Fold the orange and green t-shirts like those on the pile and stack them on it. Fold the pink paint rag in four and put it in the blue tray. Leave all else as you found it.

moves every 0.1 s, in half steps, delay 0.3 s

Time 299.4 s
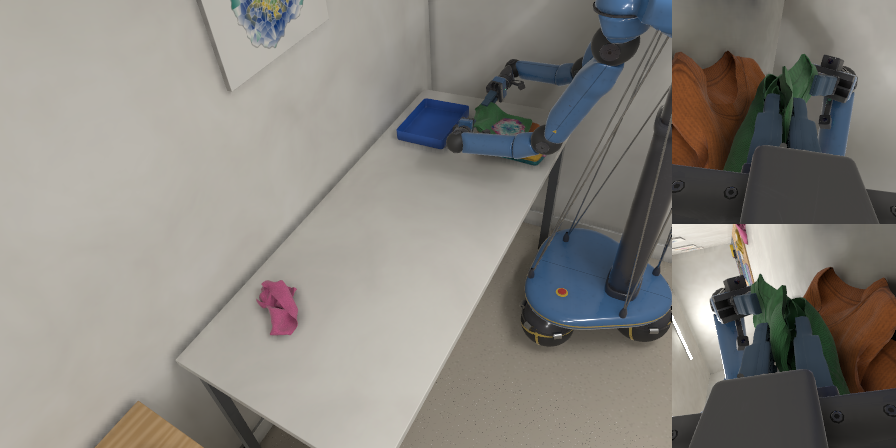C544 R605801705436528429516596523021e692764688 L588801681540527588515404523010e630764588

R500500500500500500494
hold
hold
hold
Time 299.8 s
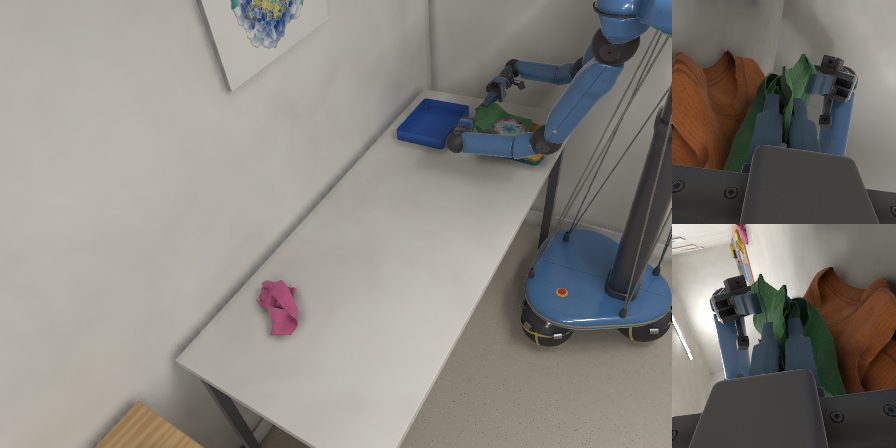C544 R605801705436528429516596523008e692764688 L588801681540527588515404523010e630764588

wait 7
R511478493505500508500 L511476493503500508500
R519456487513500515500 L519456487507498519500
R523448484517500515500 L523448486508498521500
R523448484515500515500 L525446484510500521500
R521450484515500517500 L523448486508500521500
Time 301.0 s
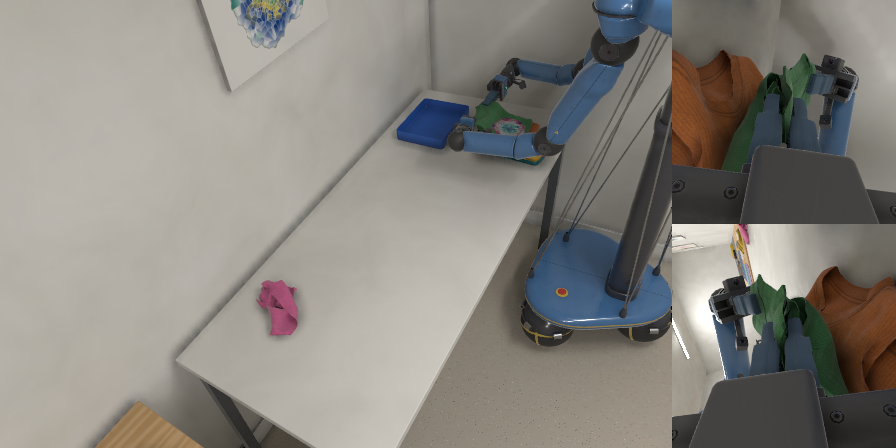C544 R606797704434528430511595528008e696766684 L590797680537528588521405521010e634766585

R519452485515500517500 L521452488508500521500
R521452486515502515500 L521454486507500519500
R525454484515502513500 L525454484505498518500
R530458480513502509500 L531456482503498518500
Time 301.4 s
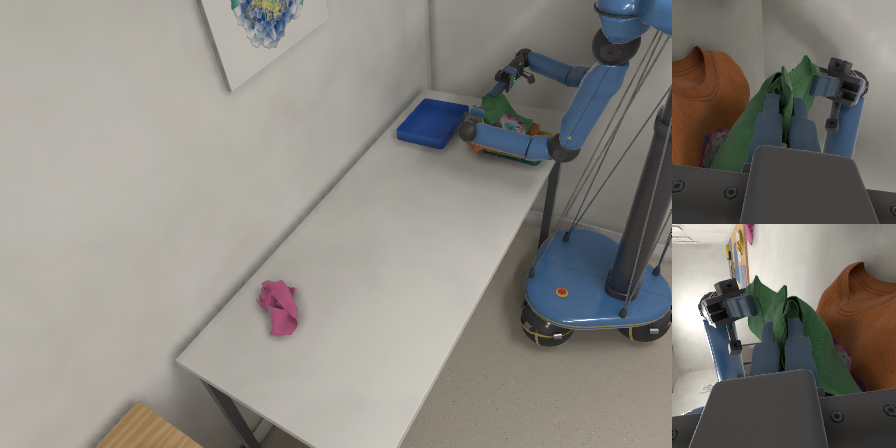C544 R611785700431529434500592540008e702769677 L595785677532528590536408515010e643769580

R534460479514502507500 L536460479503498516500
R534460477514502507500 L534462477501496514500
R532462476514504507500 L534462479501496514500
R532462478514504507500 L534462479501496514500
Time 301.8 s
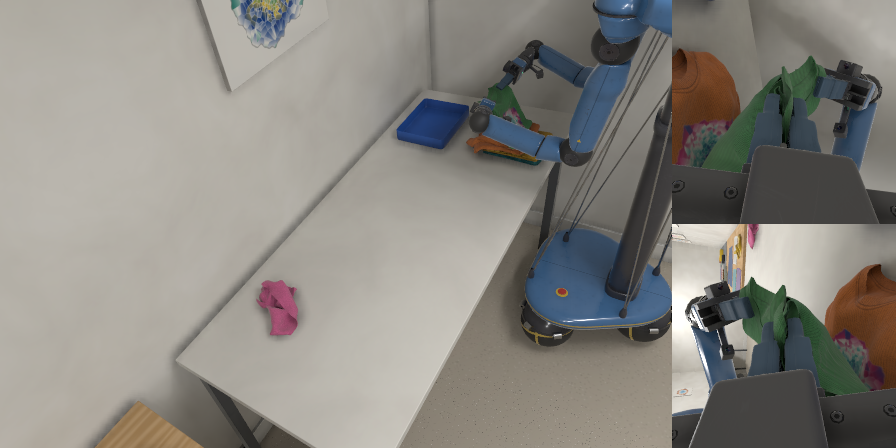C544 R618776696427531439495586550008e709770669 L601776673527530592548413514010e651771574

R534462479514502507500 L532462478501496514500
R532464476512504505500 L532462476499496514500
R530464472512506503500 L532464474497496514500
R528466470514506501500 L528466470495494512500
